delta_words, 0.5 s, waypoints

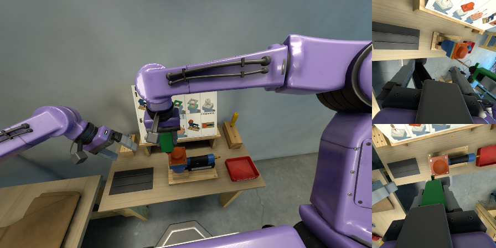R -66 345 254, 0 100 1, 99 0 13, 46. L -238 415 251, 49 87 7, 86 -50 12, 94. Base. Camera 1471, 0 72 69, 100 0 0

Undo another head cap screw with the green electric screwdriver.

R down 8 away 1 tipnear 1 close 10 L left 1 down 1 away 2 tipaway 0 B500500500
